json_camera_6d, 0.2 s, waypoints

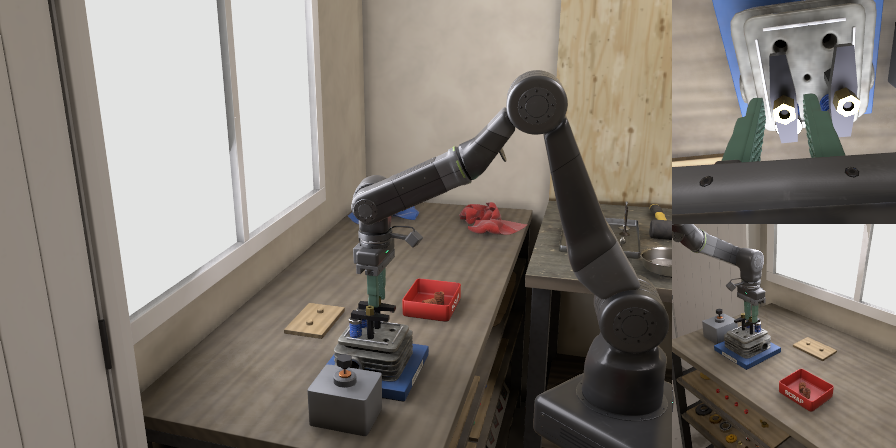R 87 156 1496, 4 95 32, -38 31 -87, 30. Base. Camera 785, -4 -95 -31
{"arm": {"position": [0.087, 0.156, 1.496], "rotation": [0.922, 0.088, -0.377, -0.385, 0.306, -0.871], "gripper": 0.030}, "base": [0.000, 0.000, 0.000]}

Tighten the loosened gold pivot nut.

{"arm": {"position": [0.087, 0.156, 1.496], "rotation": [0.922, 0.088, -0.377, -0.386, 0.306, -0.870], "gripper": 0.000}, "base": [0.000, 0.000, 0.000]}
